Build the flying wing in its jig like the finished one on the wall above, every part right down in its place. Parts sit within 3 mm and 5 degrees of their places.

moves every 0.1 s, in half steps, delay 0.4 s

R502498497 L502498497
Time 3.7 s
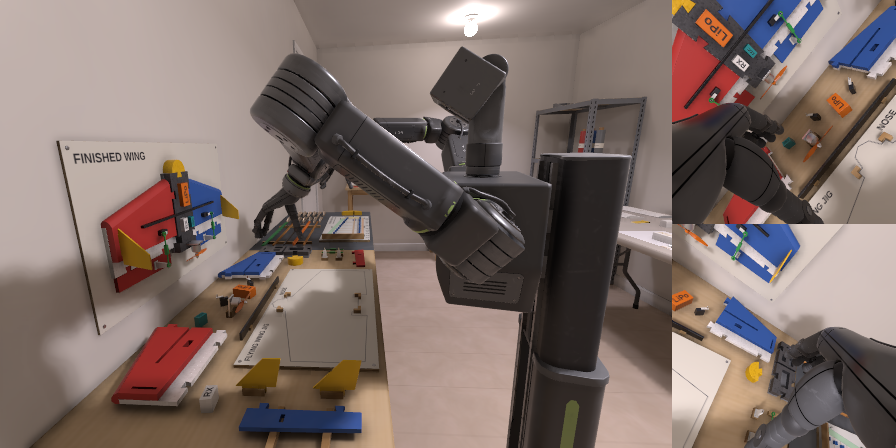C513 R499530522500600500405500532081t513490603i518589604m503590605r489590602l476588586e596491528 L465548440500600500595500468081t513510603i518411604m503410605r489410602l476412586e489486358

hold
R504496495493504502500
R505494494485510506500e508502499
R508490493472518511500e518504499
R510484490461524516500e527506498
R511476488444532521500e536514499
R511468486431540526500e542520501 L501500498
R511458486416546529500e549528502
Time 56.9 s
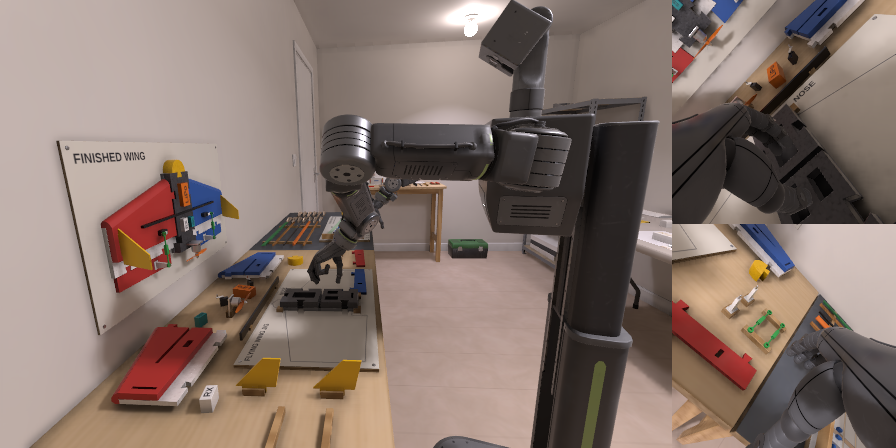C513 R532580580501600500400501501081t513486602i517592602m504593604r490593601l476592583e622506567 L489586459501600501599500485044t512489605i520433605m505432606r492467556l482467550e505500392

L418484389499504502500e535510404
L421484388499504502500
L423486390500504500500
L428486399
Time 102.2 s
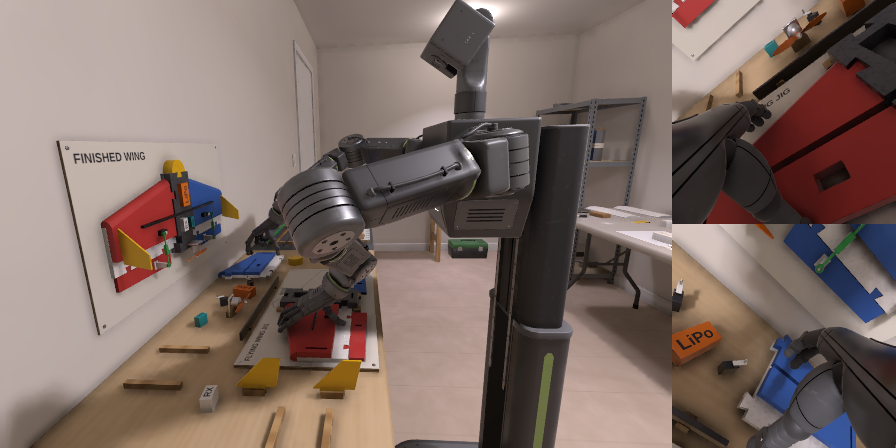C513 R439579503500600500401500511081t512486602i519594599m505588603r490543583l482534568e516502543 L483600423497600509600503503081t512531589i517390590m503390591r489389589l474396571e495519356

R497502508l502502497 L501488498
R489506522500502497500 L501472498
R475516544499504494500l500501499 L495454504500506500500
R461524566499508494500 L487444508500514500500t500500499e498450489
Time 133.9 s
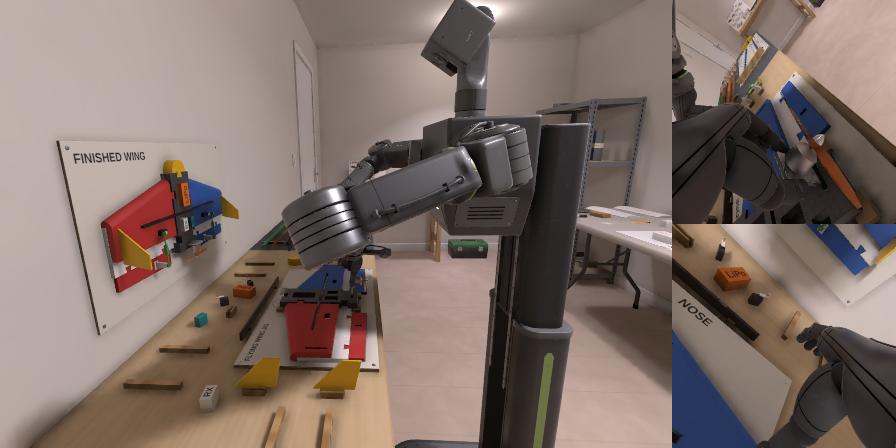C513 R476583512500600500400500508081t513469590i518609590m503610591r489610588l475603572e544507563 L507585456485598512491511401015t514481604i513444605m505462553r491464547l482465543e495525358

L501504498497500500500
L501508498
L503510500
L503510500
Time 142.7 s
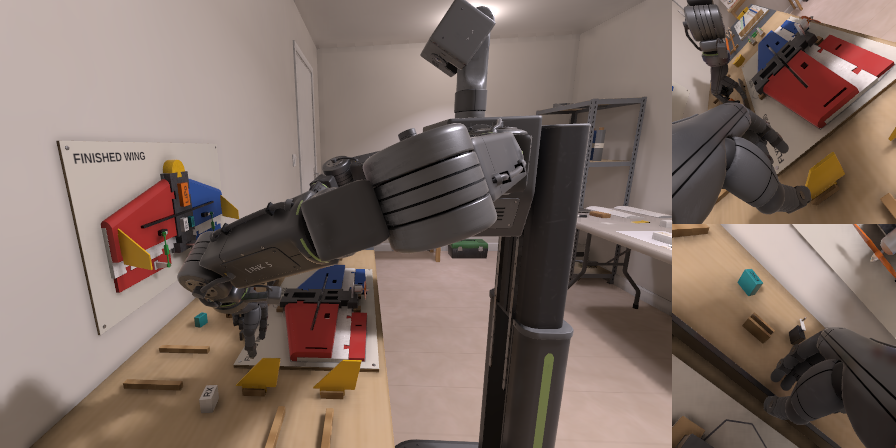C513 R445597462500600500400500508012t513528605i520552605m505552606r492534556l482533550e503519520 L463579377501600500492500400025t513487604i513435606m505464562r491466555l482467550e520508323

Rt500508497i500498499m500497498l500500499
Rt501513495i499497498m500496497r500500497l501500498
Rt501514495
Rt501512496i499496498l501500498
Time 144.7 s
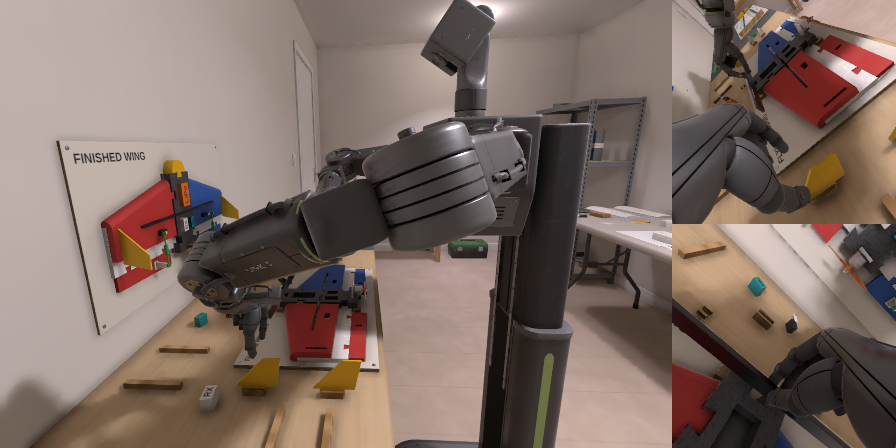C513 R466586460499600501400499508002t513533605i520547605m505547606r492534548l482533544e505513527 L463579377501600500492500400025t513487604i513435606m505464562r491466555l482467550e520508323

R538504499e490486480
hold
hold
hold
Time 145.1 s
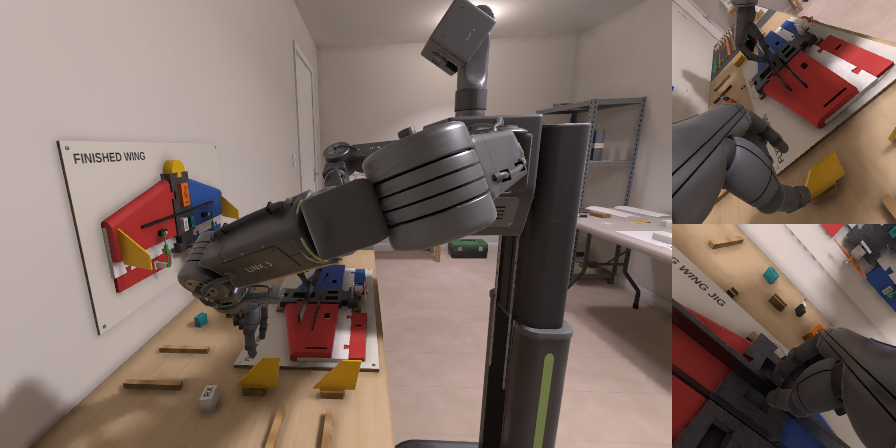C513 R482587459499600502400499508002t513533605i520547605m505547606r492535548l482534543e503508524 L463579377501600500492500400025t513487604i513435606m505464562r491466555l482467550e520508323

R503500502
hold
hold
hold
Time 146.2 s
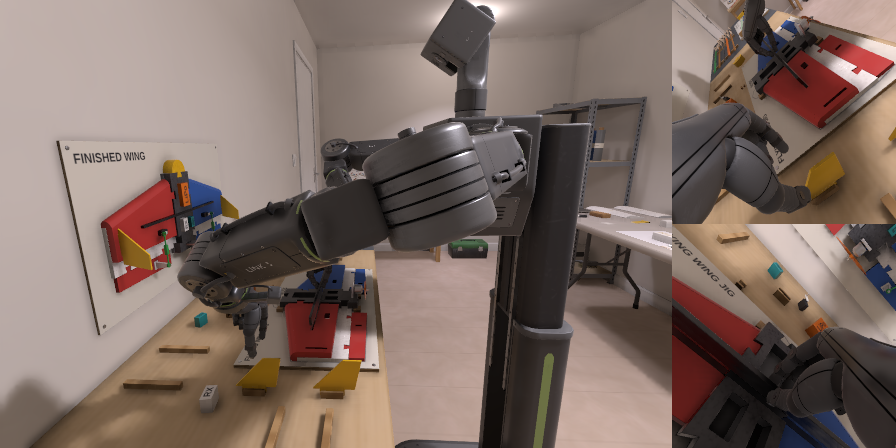C513 R486589459498600503400498508002t513533605i520547605m505547606r491535547l482535543e501506520 L463579377501600500492500400025t513487604i513435606m505464562r491466555l482467550e520508323

R503514502
R503516502502500501500
R503518502
R502514501
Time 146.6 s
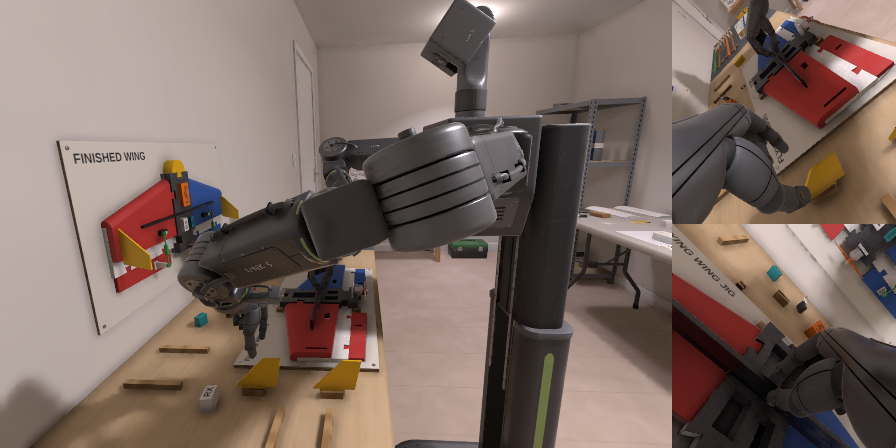C513 R487590459494600505400494507002t513533605i520547605m505547606r491535547l482535543e500505517 L463579377501600500492500400025t513487604i513435606m505464562r491466555l482467550e520508323

R503510500
R502504497
R502502497
R502502497497500500500
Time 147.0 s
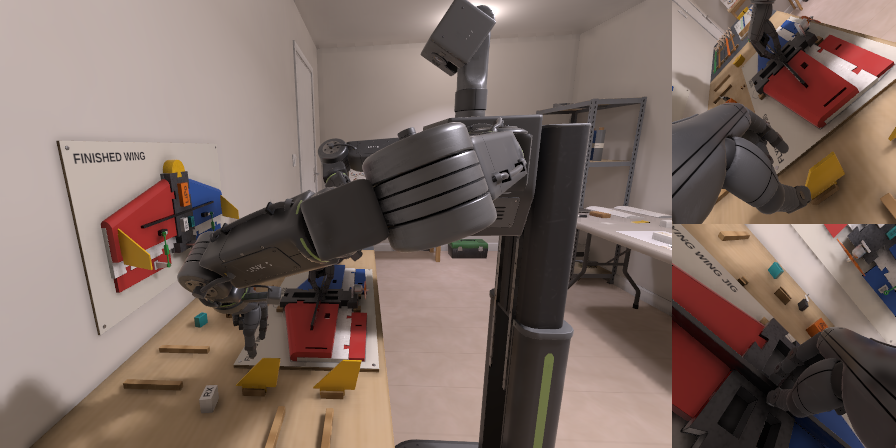C513 R487592459493600506401493507002t513533605i520547605m505547606r491535547l482535543e499506515 L463579377501600500492500400025t513487604i513435606m505464562r491466555l482467550e520508323

hold
R502500501494500501500
R502500504494500501500
R502500504494500501500
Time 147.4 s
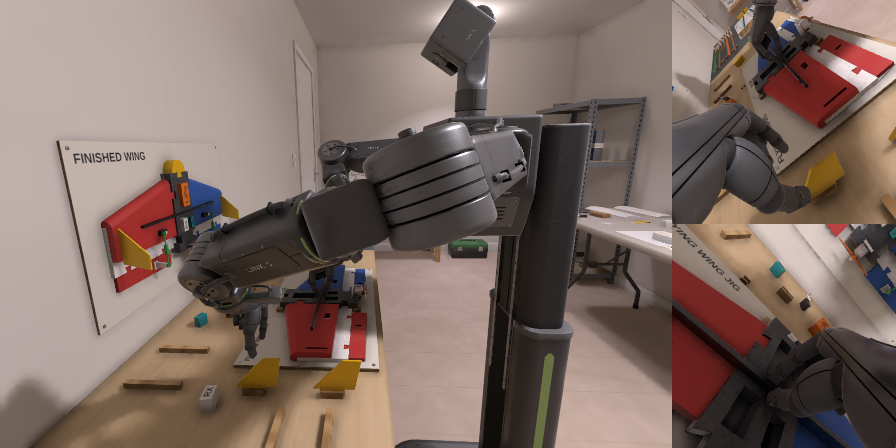C513 R487593458493600506401493507002t512533605i520547605m505547606r491535547l482535543e499508514 L463579377501600500492500400025t513487604i513435606m505464562r491466555l482467550e520508323

R502500504
R502500504497500500500
hold
hold
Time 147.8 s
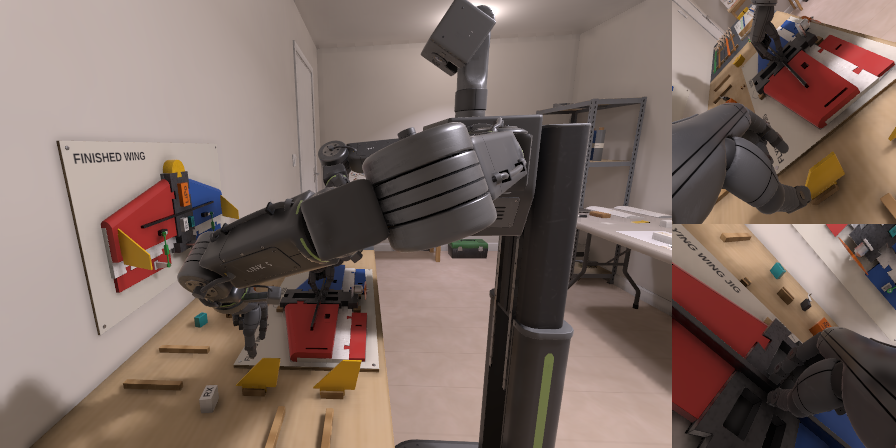C513 R487593458493600503401493508002t513533605i520547605m505547606r491535547l482535543e500508515 L463579377501600500492500400025t513487604i513435606m505464562r491466555l482467550e520508323

hold
Rt501505499i499497499m500497499
R502498501t499500500i500499500m500499500
Rt500499500i500501500m500501500
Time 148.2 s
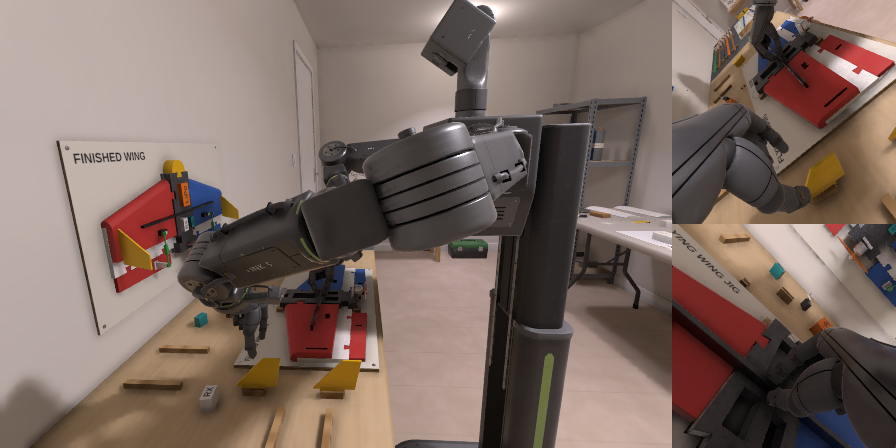C513 R487594458493600501401493508002t513533605i520547605m505547606r491535547l482535543e500508516 L463579377501600500492500400025t513487604i513435606m505464562r491466555l482467550e520508323

Rt500498500i500502500m500502500
Rt500498500i500503500m500503500
Rt500497500i500503500m500503500
Rt500493500i500505500m500504500r500500502l500500502
Rt500492499i500503500m500503499r500499503l500499503
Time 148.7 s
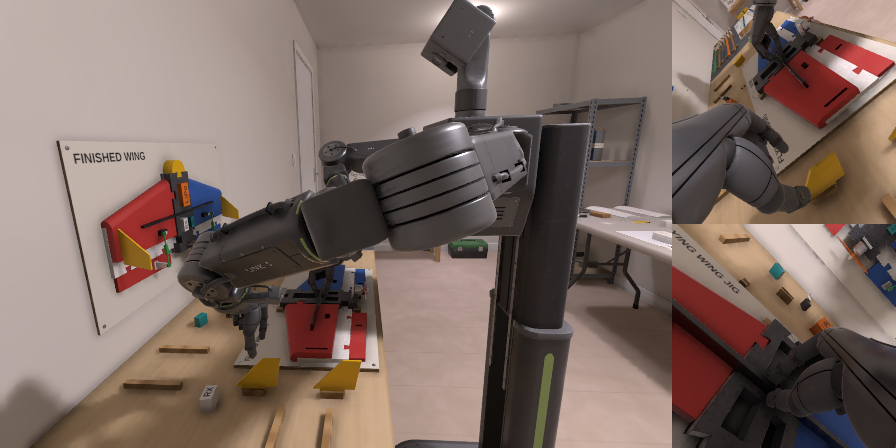C513 R487593458493600501401493508003t513532605i520548606m505548606r491535547l482535543e500508516 L463579377501600500492500400025t513487604i513435606m505464562r491466555l482467550e520508323

Rt500493499r501498504l501498505
Rt500495499r500499505
Rl500500503
Rr500500503l500500502
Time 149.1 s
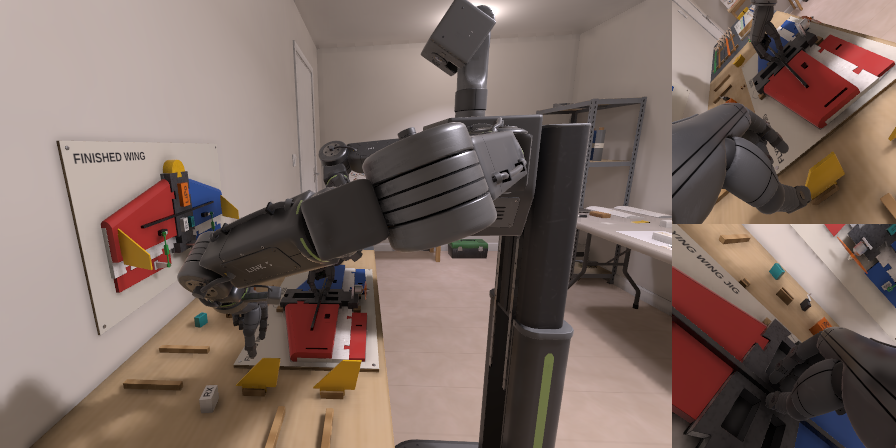C513 R487593458493600501401493508009t513530605i520552606m505552606r491535547l482535543e500508516 L463579377501600500492500400025t513487604i513435606m505464562r491466555l482467550e520508323

hold
Rt500500501r500500502
Rt500501501l501500501
hold
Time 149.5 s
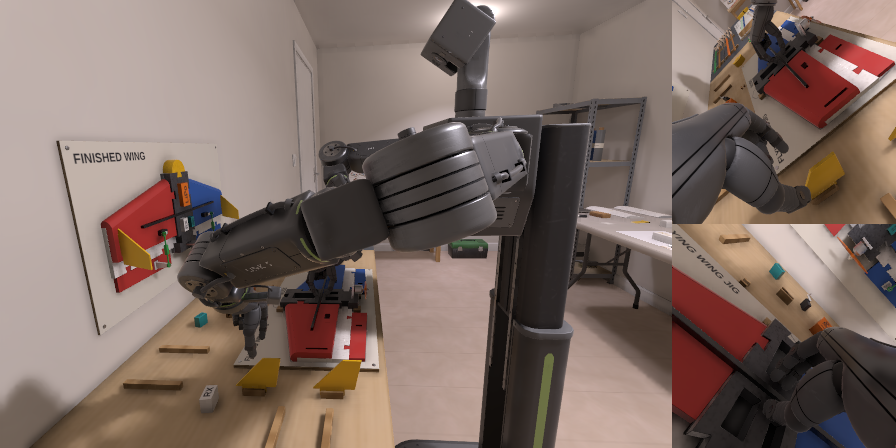C513 R487593458493600501401493508018t512523604i520553606m505553605r492534553l482533548e500508516 L463579377501600500492500400025t513487604i513435606m505464562r491466555l482467550e520508323

Rt500502500
hold
R502498501
R500486503t500502500e499482502
R496472505500498500500
R481464516500492500500t500501500
R461464526500484500500
R445472536500478497500
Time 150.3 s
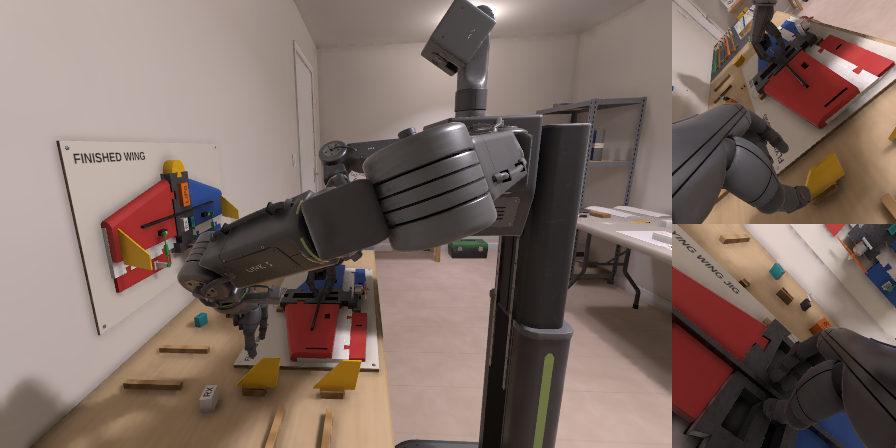C513 R487593458493600501401493508017t513524604i520553606m505554605r492534556l482533550e500508516 L463579377501600500492500400025t513487604i513435606m505464562r491466555l482467550e520508323

R437480540500476497500e532476567
R433488542500476497500e538500573
R432492544498474499500e542522574
R430494547498474499500e543528570
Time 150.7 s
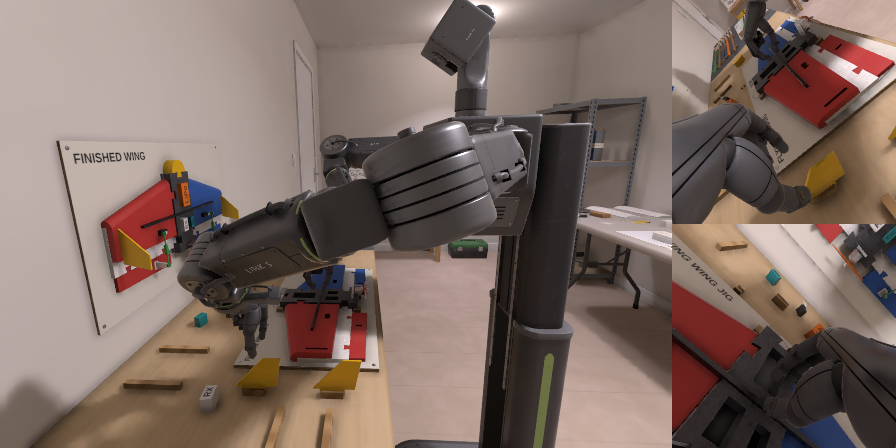C513 R484589460493600501400493504015t513526604i520553606m505554605r492534556l482533550e501503519 L463579377501600500492501400025t513487604i513435606m505464562r491466555l482467550e520508323

R426496549498472499500e540526560
R414500555500468497500e530514543
R403500562501464498500e521504528
R402498561501462498500e509498512 Le496496502
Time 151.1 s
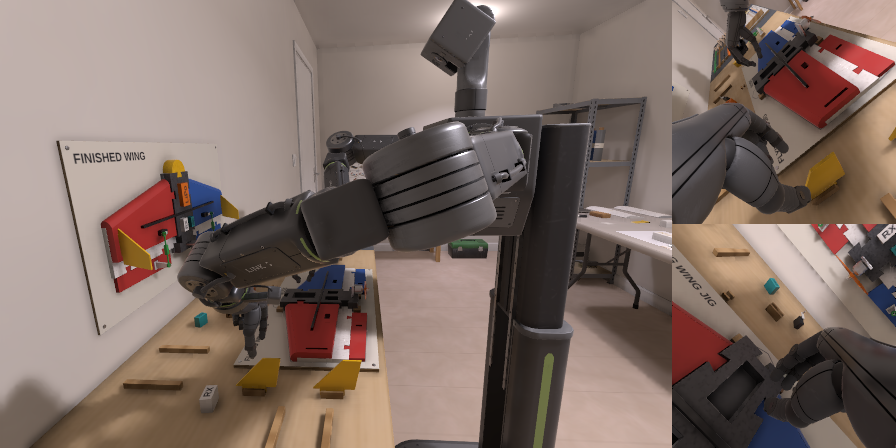C513 R473586466495600500401495490015t513526604i520553606m505554605r492534556l482533550e507501531 L463579377501600500492500400025t513487604i513435606m505464562r491466555l482467550e520508323

R407498558501466498500e500500500
R417498550500470500500e490498487 Le500504500
R425498546500472500500e486500482 Le500504500
R430500543500474500500e486516482
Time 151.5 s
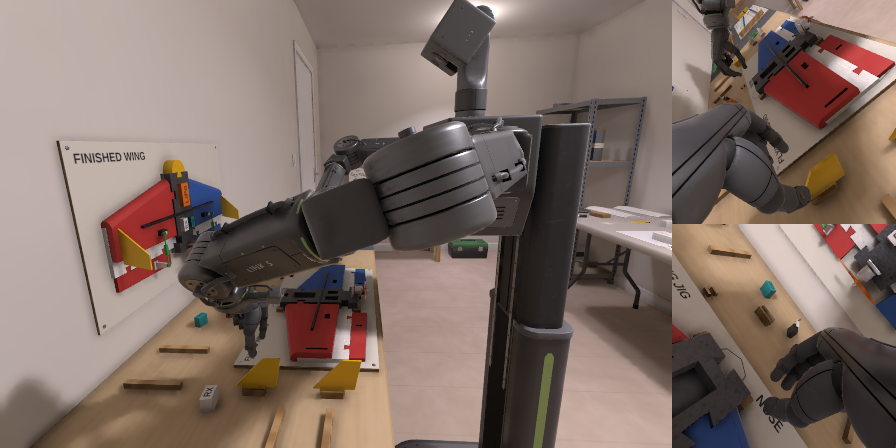C513 R459586475498600500404498472015t513526604i520553606m505554605r492534556l482533550e512503539 L463579377500600500492500400025t513487604i513435606m505464562r491466555l482467550e520508323

R429502542500474500500e488538483
R432508541500476500500e490556483
R437514538500476500500
R454520528500480500500
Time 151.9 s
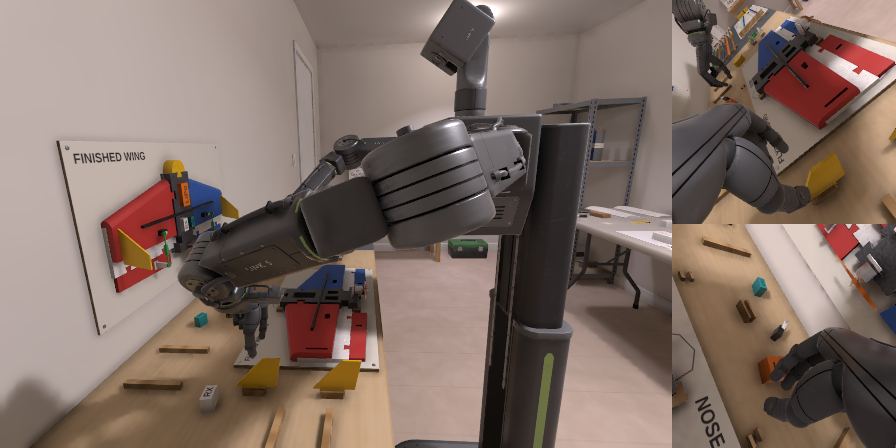C513 R444587483500600500411500455015t513526604i520553606m505554605r492534556l482533550e512503538 L463579377500600500492500400025t513487604i513435606m505464562r491466555l482467550e520508323

R473524520500486500500
R490518510
hold
R502502501
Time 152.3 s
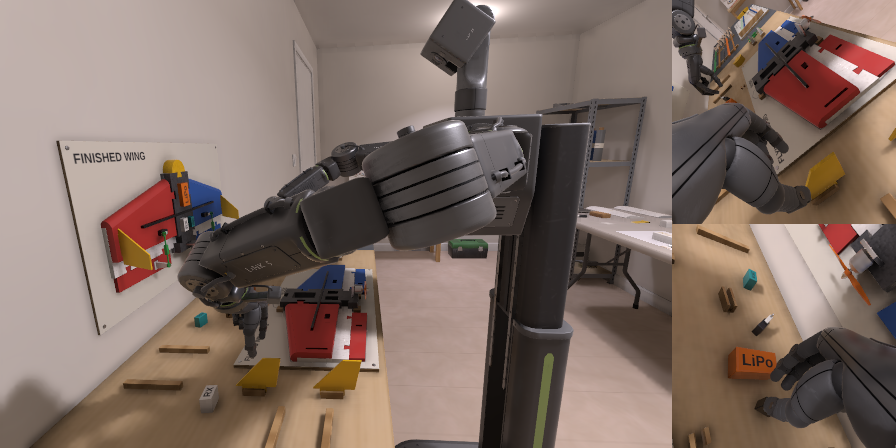C513 R432588490500600500418500443015t513526604i520553606m505554605r492534556l482533550e510510535 L463579377500600500492500400025t513487604i513435606m505464562r491466555l482467550e520507323

hold
hold
hold
Rt500494500i500505500m500505500
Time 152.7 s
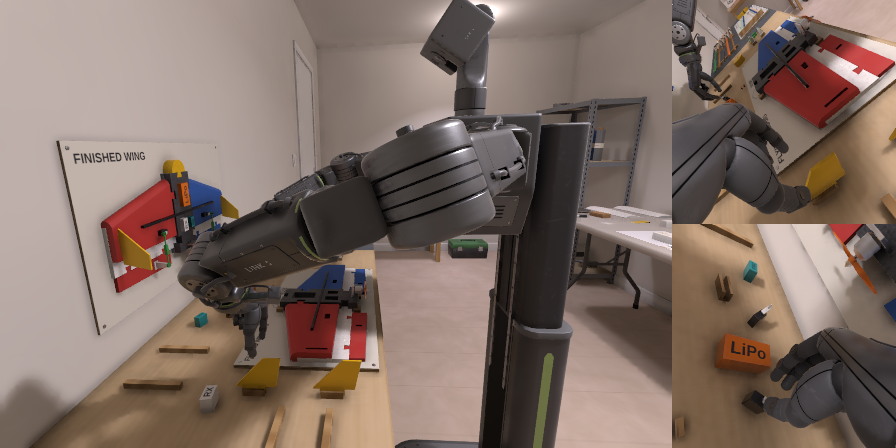C513 R429591492501600500421501438015t513526604i520553606m505554605r492534556l482533550e509516533 L463579377501600500492500400025t513487604i513435606m505464562r491466555l482467550e520507323

Rt500493500i500506500m500506500
hold
hold
hold
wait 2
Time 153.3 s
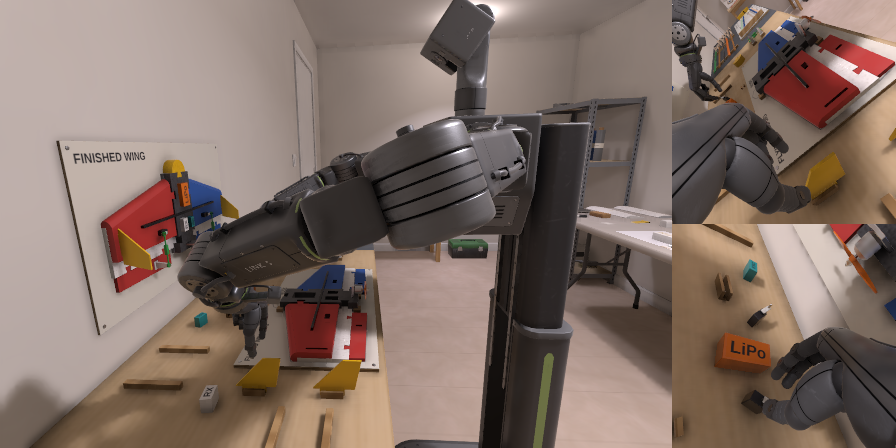C513 R428591492500600500421500438022t513522604i520557606m505557605r492534556l482533550e509517533 L463579377501600500492500400025t513487604i513435606m505464562r491466555l482467550e520507324

hold
R504504501
R504512501500498503500
R503522502500496503500
R503530502
R503532500
R503530500
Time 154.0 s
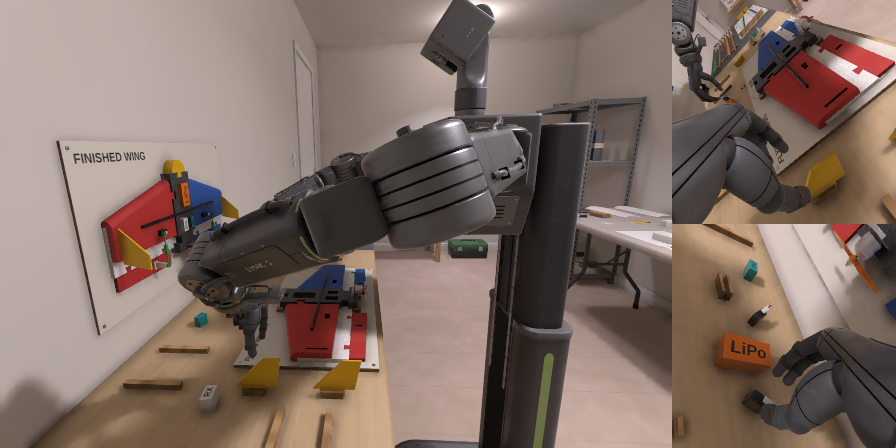C513 R429591493500600500421500438028t513519604i520559606m505559605r492534556l482533550e509517533 L463579377501600500492500400025t513487604i513435606m505464562r491466555l482467550e520507324

R503522500
hold
hold
hold
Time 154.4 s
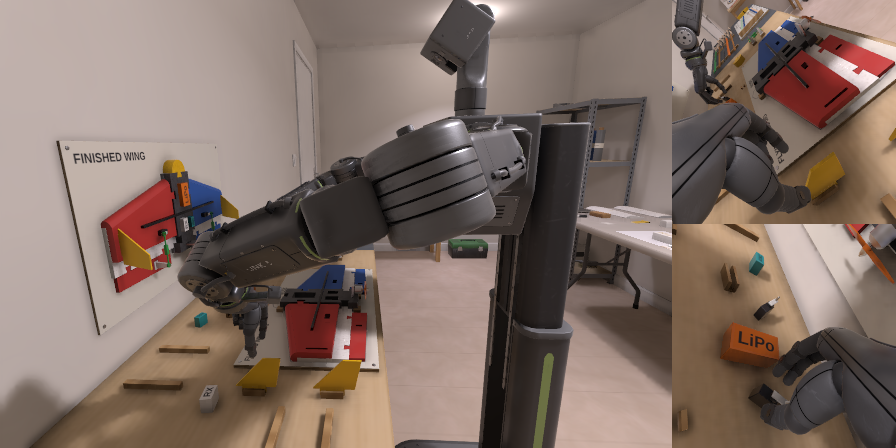C513 R429596493500600500422500437028t513519604i520559606m505559605r492534556l482533550e509520532 L463579377501600500492500400025t513487604i513435606m505464562r491466555l482467550e520507324

hold
Rt500505500i500494500m500495500
hold
Rt500505500i500493500
Rt500504500i500493499m500495500
Rt500504500i500494499m500495500
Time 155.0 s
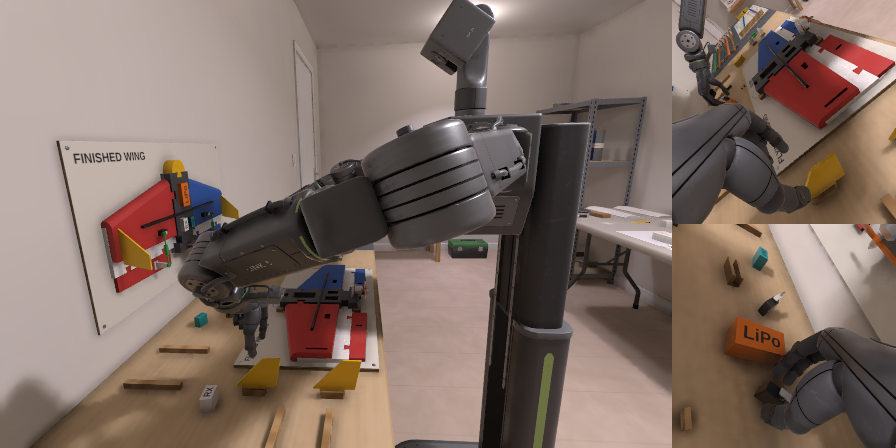C513 R428599493499600500422500437028t513519604i520559606m505559605r492534556l482533550e509522531 L463579377501600500492500400025t513487604i513435606m505464562r491466555l482467550e520507323

Rt500504500i500494500
Rt500504500i500496500m500495500
Rt500499500i499500500m500495500
Rm500497500
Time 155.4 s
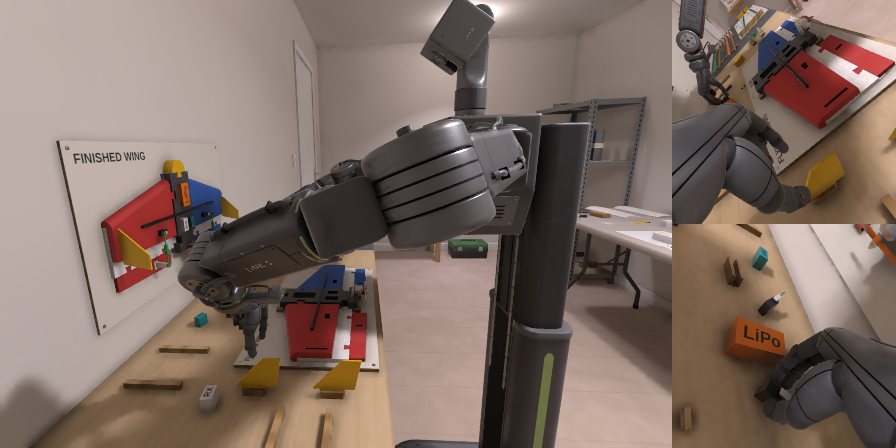C513 R428599493499600500423500437016t513524604i520552606m505554605r492534556l482533550e509522531 L463579377501600500492500400025t513487604i513435606m505464562r491466555l482467550e520507324

Rt501506498i499496499m500499499r500500499
Rt501510498r500500497l500500498
hold
Rt500507498l500500498
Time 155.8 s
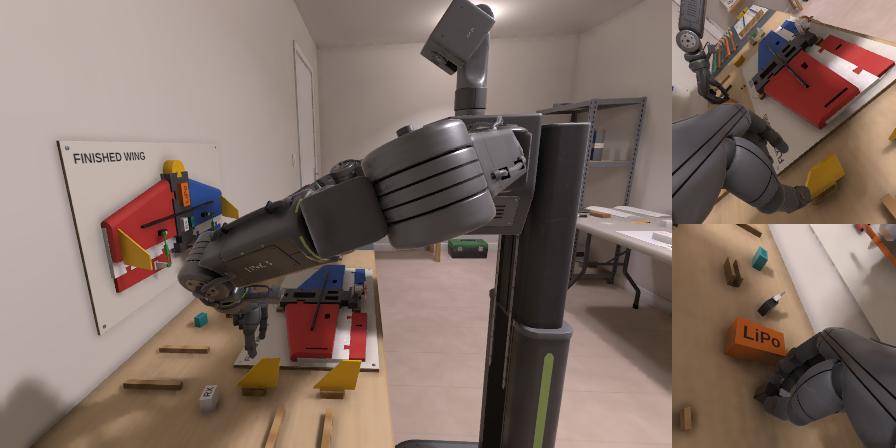C513 R428599493499600500422500437010t513526605i520548606m505549606r492534556l482533550e509522531 L463579377501600500492500400025t513487604i513435606m505464562r491466555l482467550e520507324

Ri499495498m500497498r500500498l500500498
Rr500500498
hold
Ri499496499r500501498l500501498
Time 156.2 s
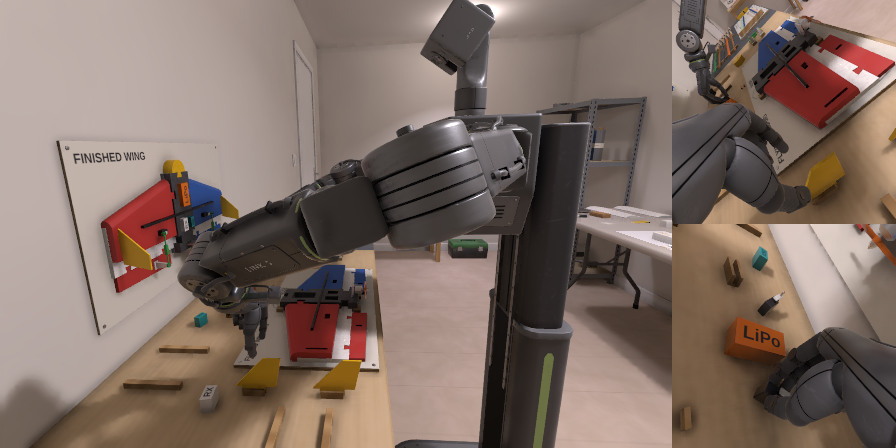C513 R428599493499600500422500437009t513527605i520548606m505550605r492534553l482533549e509522531 L463579377501600500492500400025t513487604i513435606m505464562r491466555l482467550e520507324

hold
R503496500
R503482500
R504464501500498500500t502507499m500498500
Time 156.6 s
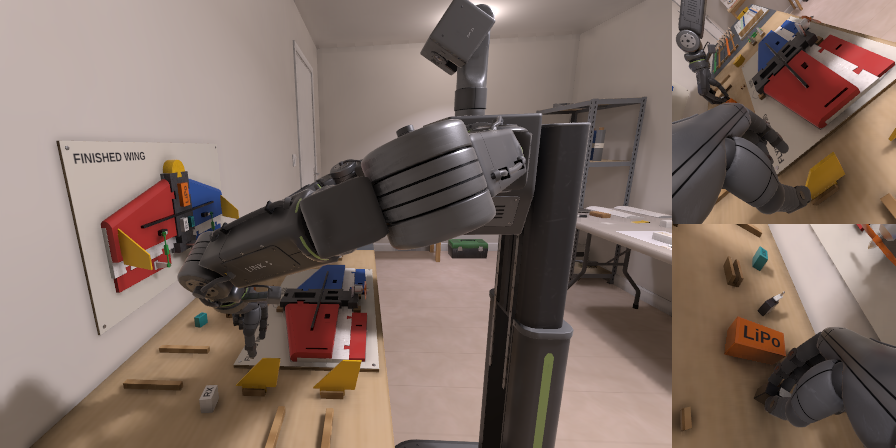C513 R428599493499600500422500437008t512527604i520547605m505549605r492534551l482533547e509522531 L463579377501600500492500400025t513487604i513435606m505464562r491466555l482467550e520507324

R508438496500494500500
R514422491500490500500e500450520
R524426481503478500500
R534444471503468500500
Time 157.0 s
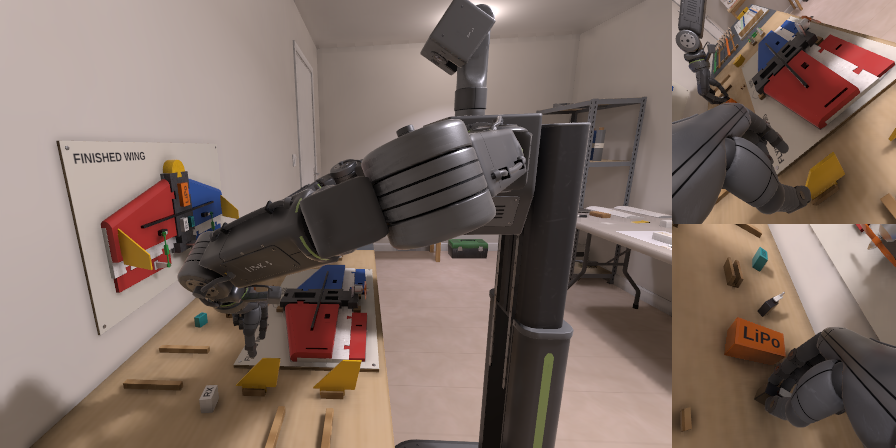C513 R428598493499600500423500437009t512527604i520547606m505549605r492535550l482534545e509522531 L463579377501600500492500400025t513487604i513435606m505464562r491466555l482467550e520507324

R542466464504460501500
R546482459504458501500
R547490458504456501500
R550496457506454499500
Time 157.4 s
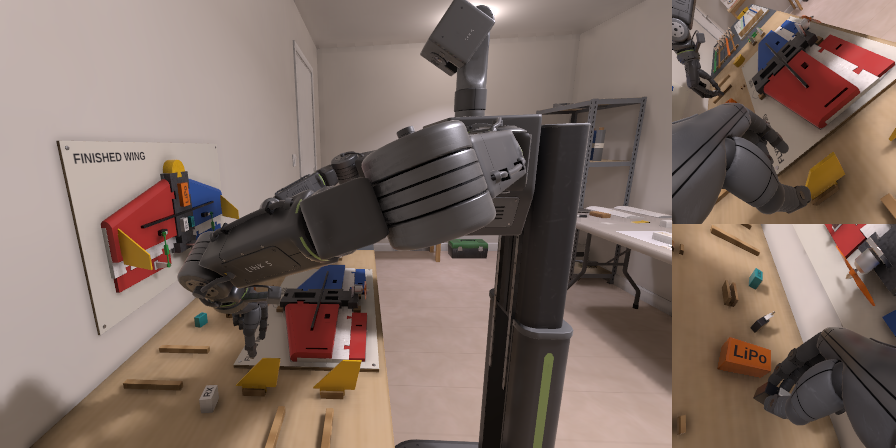C513 R430587491499600501426500433009t513527605i520547606m505549605r492535550l482534545e510515535 L463579377501600500492500400025t513487604i513435606m505464562r491466555l482467550e520508323

R551498456504452501500
R552500454504452501500
R552500454504452501500e493504490
R551500456506452502500e491502486
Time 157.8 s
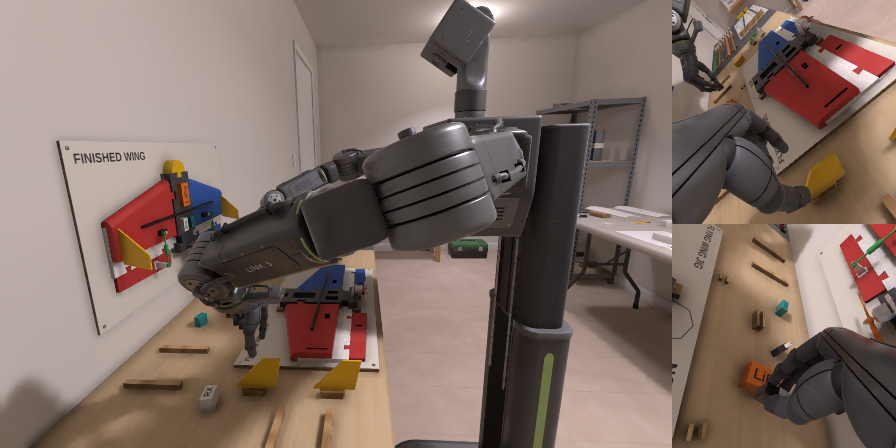C513 R436583486498600503441501419009t513527605i520547606m505549605r492535550l482534545e511513536 L463579377501600500492500400025t513487604i513435606m505464562r491466555l482467550e520508323

R551500456506452502500e491500486
R551500456505452504500e491504486
R551500456503454502500e489506484
R551498456503454502500e491502486
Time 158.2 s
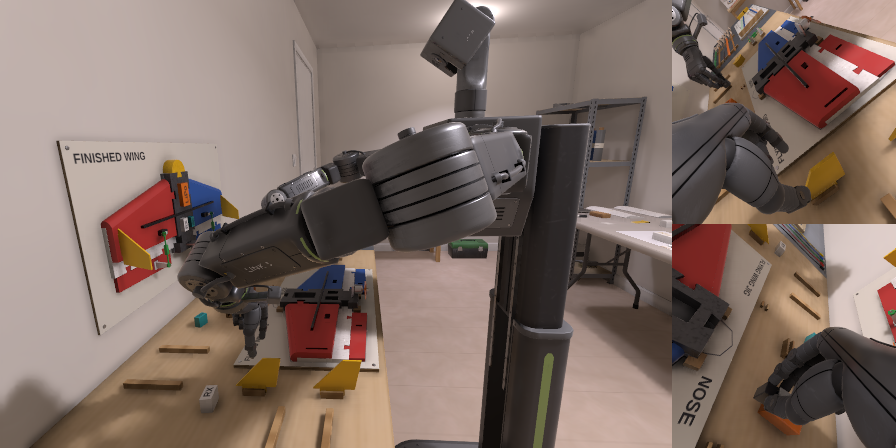C513 R445583478496600506468504405009t513527605i520547606m505549605r492535550l482534545e511514536 L463579377501600500492500400025t513487604i513435606m505464562r491466555l482467550e520508323

R551500456503452502500
R551500456504452505500
R551500456504452505500
R550500457504452505500
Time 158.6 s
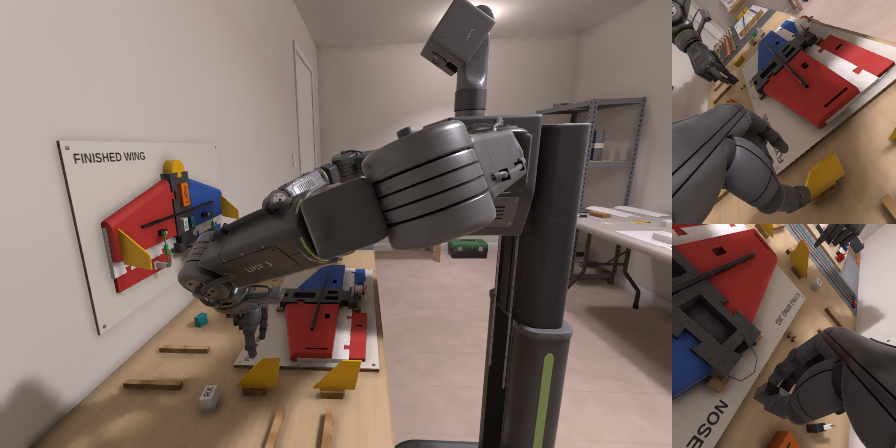C513 R453583470493599507495507400009t513527605i520547606m505549605r492535550l482534545e509514534 L463579377501600500492500400025t513487604i513435606m505464562r491466555l482467550e520508323

R551500456502452504500
R550500457502452504500
R551500458501452506500e486500475
R551500458501452506500
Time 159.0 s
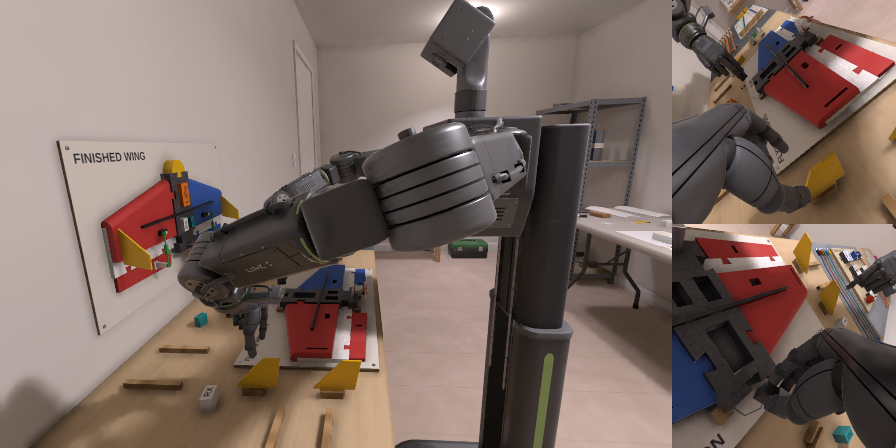C513 R461584463488599507522509403009t513527605i520547606m505549605r492535550l482534545e508515532 L463579377501600500492500400025t513487604i513435606m505464562r491466555l482467550e520508323

R551500458501454506500
R551500456501454506500
R551500458501454506500
R551498458501452506500
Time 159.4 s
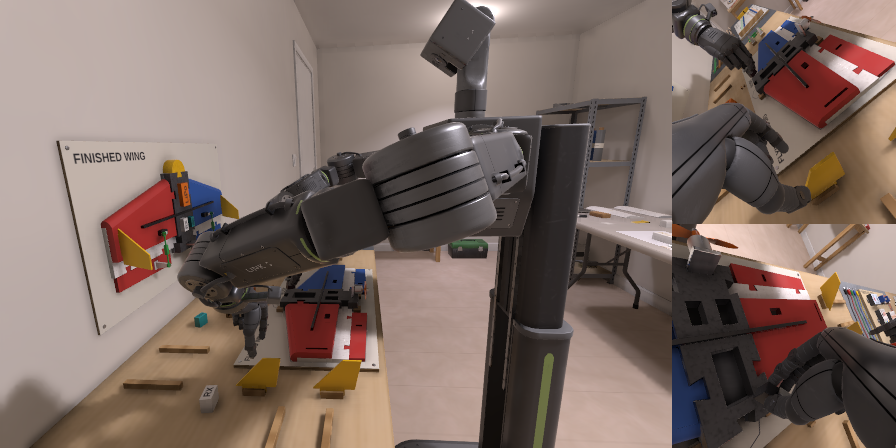C513 R468584455484599504548512413009t513527605i520547606m505549605r492535550l482534545e506516528 L463579377501600500492500400025t513487604i513435606m505464562r491466555l482467550e520508323

R551500458499452504500
R548500459499454504500e484500461
R546500462499458504500
R541500466499462504500
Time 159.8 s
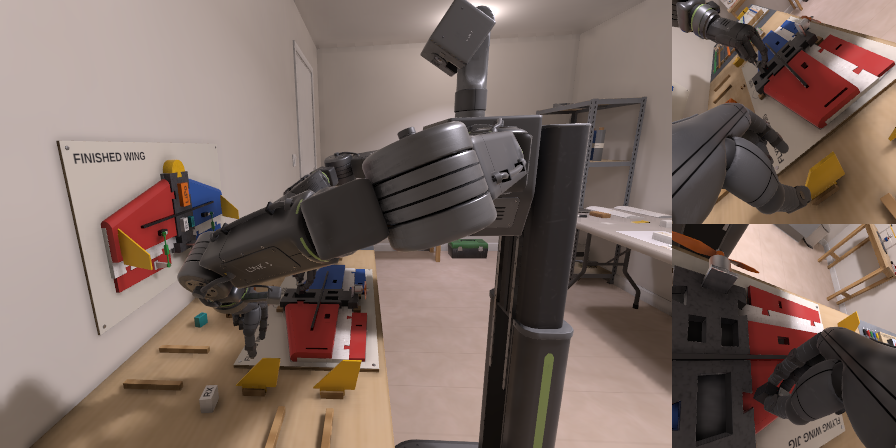C513 R476584448479598500569514429009t513527605i520547606m505549605r492535550l482534545e503516523 L463579377501600500492500400025t513487604i513435606m505464562r491466555l482467550e520508323

R538502469498464503500
R537504470498466503500
R535510474498468503500
R534514475498470503500
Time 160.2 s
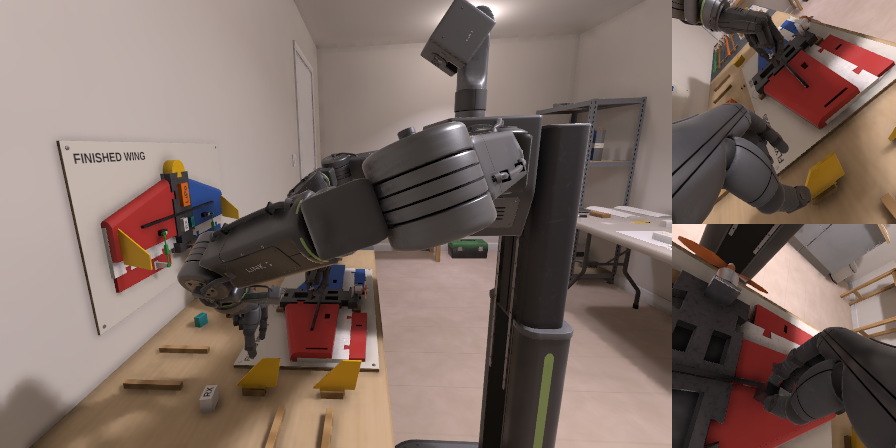C513 R484584440477597494585517449009t513527605i520547606m505549605r492535550l482534545e501516517 L463579377501600500492500400025t513487604i513435606m505464562r491466555l482467550e520508323

R526522479498476503500
R518524486499482502500
R510520493
hold
